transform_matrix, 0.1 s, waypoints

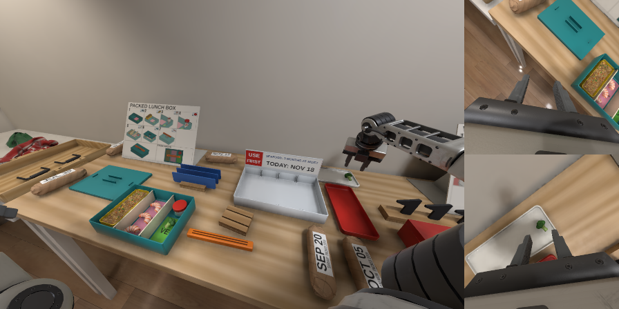R 284 -741 947, 13 -37 -92, -95 -32 0, 40. L 587 266 1010, 52 -15 -84, -27 -96 0, 49. Base. Camera 116 -49 1290, 73 -47 -49, -54 -84 0
right matrix: 0.298 -0.946 0.129 0.284 -0.870 -0.325 -0.371 -0.741 0.393 -0.002 -0.920 0.947; gripper: 0.040
left matrix: 0.807 -0.271 0.525 0.587 -0.227 -0.963 -0.148 0.266 0.545 0.001 -0.838 1.010; gripper: 0.049
base: 0.000 0.000 0.000

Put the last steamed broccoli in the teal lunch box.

right matrix: 0.267 -0.957 0.116 0.285 -0.880 -0.292 -0.375 -0.742 0.393 -0.002 -0.920 0.946
base: -0.001 0.000 0.000
